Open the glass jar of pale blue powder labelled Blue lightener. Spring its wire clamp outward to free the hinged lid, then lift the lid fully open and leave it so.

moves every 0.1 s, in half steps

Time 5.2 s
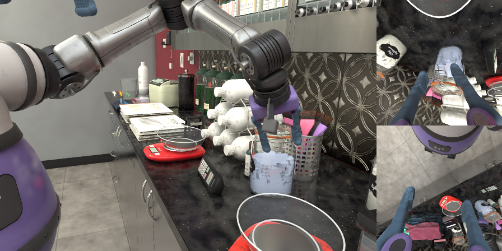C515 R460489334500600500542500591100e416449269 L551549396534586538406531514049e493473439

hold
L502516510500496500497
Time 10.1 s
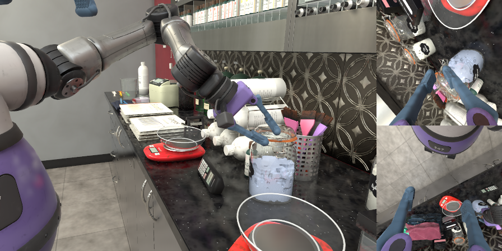C515 R460489334500600500542500591100e417449269 L544544394579561501439579510017e483482464

L497498513478516461500
L508502506483514468500
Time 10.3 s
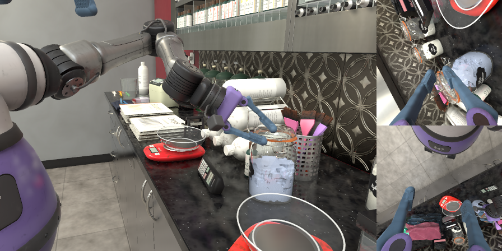C515 R460489334500600500542500591100e416449269 L544544395587549492451587507017e478491473

L523510501491508480500
L531514497
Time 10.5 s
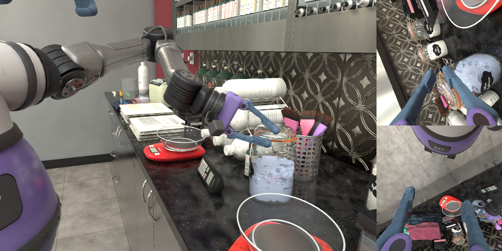C515 R460489334500600500542500591100e416449269 L547546395589544489456590505017e477496475

L532514495
L524510496499500502500
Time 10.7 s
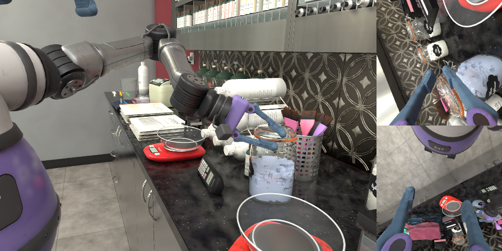C515 R460489334500600500542500591100e416449269 L551547395589544489456590505017e479495473

L513494500490496502500
L507476504480490502500
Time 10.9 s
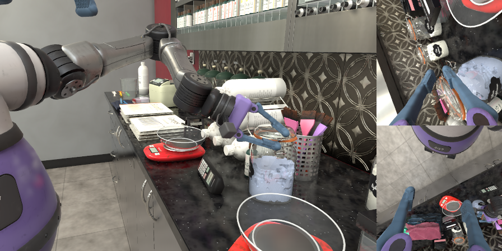C515 R460489334500600500542500591100e416449269 L552546395589544489455590500017e479494473

L505464507472486503500
L504456511463482504495
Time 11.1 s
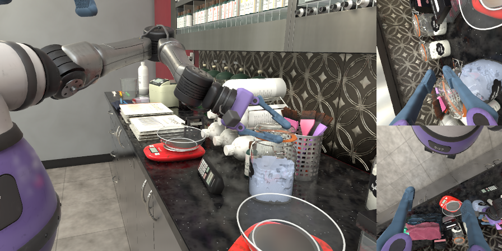C515 R460489334500600500542500591100e416449269 L552542396589544489455588486017e478495474

L503446518457478506500
L504442527451476506500
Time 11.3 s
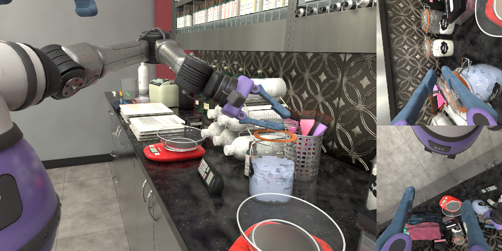C515 R460489334500600500542500591100e416449269 L552535398589544489455583467012e475498477

L506442536447474505500
L507444545445474507500
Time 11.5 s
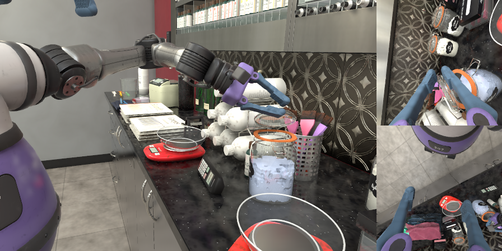C515 R460489334500600500542500591100e416449269 L553529403589544488457573446012e471503481

L508450553448474507500
L510458557448474507500
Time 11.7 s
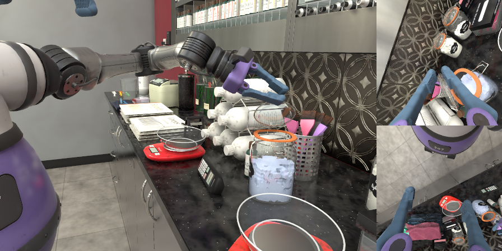C515 R460489334500600500542500591100e417449269 L554524409589544488462559429012e467509484

L510466563450474508500
L509474567451474506500
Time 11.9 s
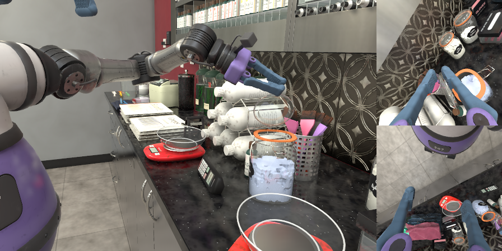C515 R460489334500600500542500591100e416449269 L555520416589544488468542415012e464516486

L511484569452476505500e471562507
L510494570452476505500e466558506
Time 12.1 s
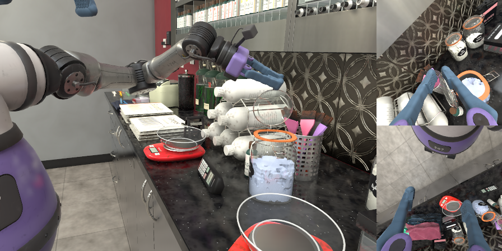C515 R460489334500600500542500591100e416449269 L556519423589544488475525406012e460523487

L510502570457476506500e469560503
L509508564459478505500e476556498
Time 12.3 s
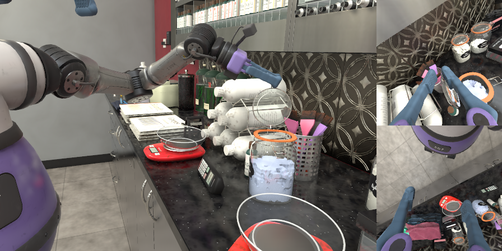C515 R460489334500600500542500591100e417448269 L557519431589544489483508402012e457530487

L508514553462482505500e481546495
L508516548466484503500
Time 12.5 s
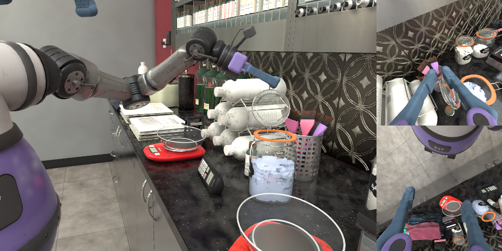C515 R460489334500600500542500591100e417449269 L558521437589544488490494401012e454536486

L505518538472486503500
L503518531477488502500
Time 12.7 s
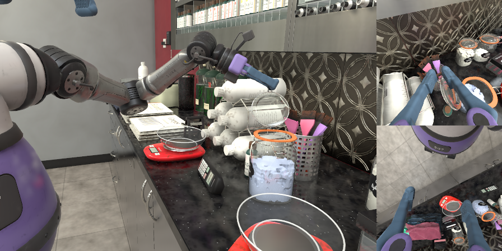C515 R460489334500600500542500591100e417449269 L558523441589543488495483402012e452540485

L503512521485490503500
L503510515487492503500
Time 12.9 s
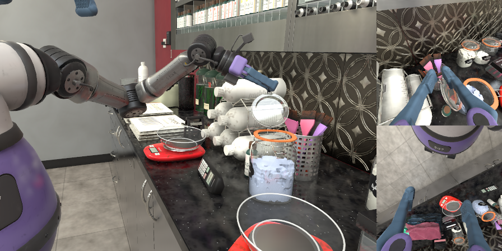C515 R460489334500600500542500591100e417449269 L559524443589544489498478403012e452542485

hold
hold
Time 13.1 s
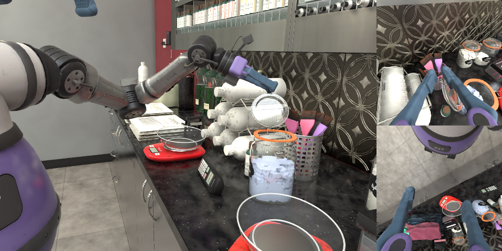C515 R460489334500600500542500591100e416449269 L559525444589544489500476403012e451543485

hold
L490496502
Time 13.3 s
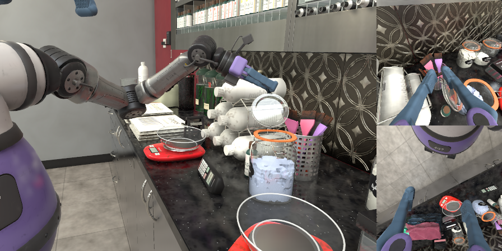C515 R460489334500600500542500591100e417448269 L559525444589544489500476403012e451543485

L479490503500500500518
L466482503
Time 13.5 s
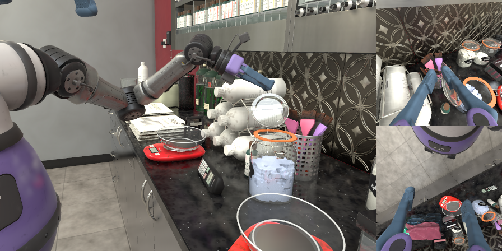C515 R460489334500600500542500591100e417449269 L556523444589544489500476403012e450544484

L455474504500500500540
L442464507500500500540
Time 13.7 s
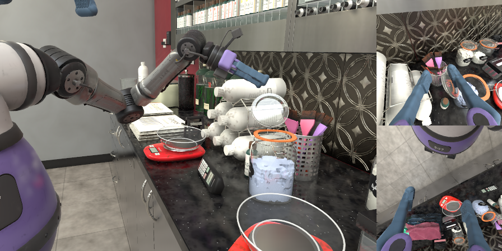C515 R460489334500600500542500591100e417449269 L550520445589544489500476403049e449546484

L436454509500500500540
L434448508500500500540e493500502
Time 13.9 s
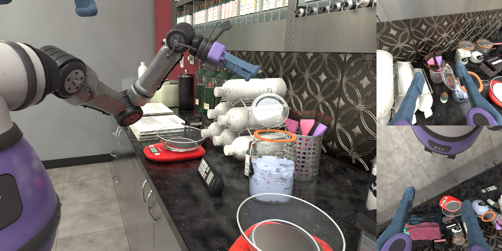C515 R460489334500600500542500591100e417449269 L543514446589543489499476403082e448548483

L440446507502500501531
L457456506
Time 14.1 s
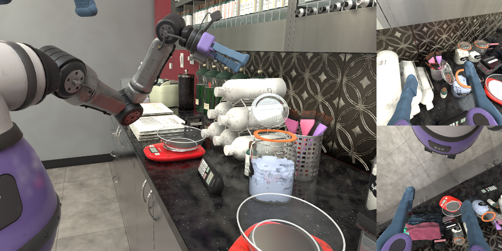C515 R460489334500600500542500591100e417449269 L536509446589543489500476403100e447547484

L472470503
L486484501
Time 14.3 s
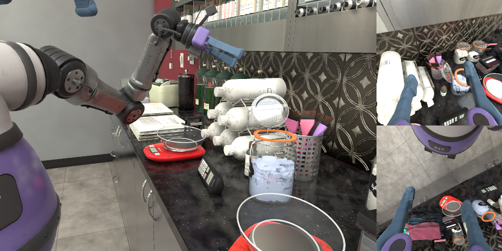C515 R460489334500600500542500591100e417449269 L534506447589544489500476403100e448546484

hold
hold
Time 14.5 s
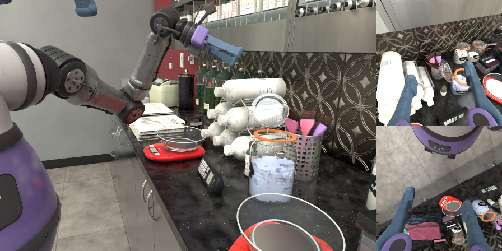C515 R460489334500600500542500591100e417449269 L534506447589544489500476403100e449546484

hold
hold
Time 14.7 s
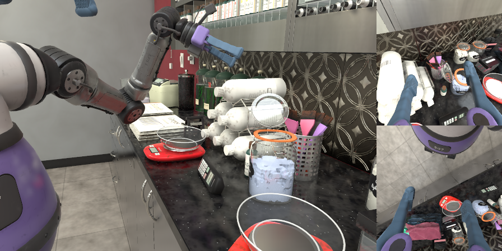C515 R460489334500600500542500591100e417449269 L534506447589544489500476403100e449546484

hold
hold
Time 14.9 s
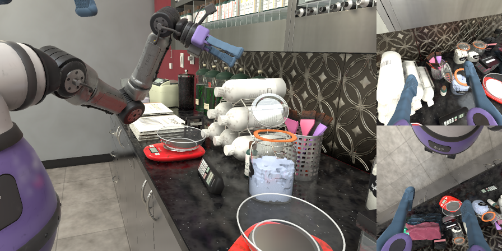C515 R460489334500600500542500591100e417449269 L534506447589544489500476403100e449546484

hold
hold
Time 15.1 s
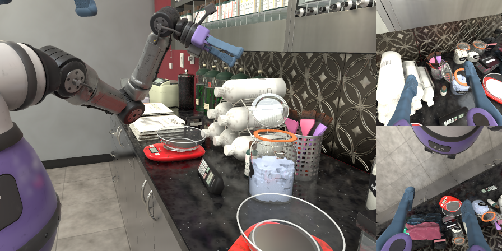C515 R460489334500600500542500591100e417449269 L534506447589544489500476403100e449546484

done
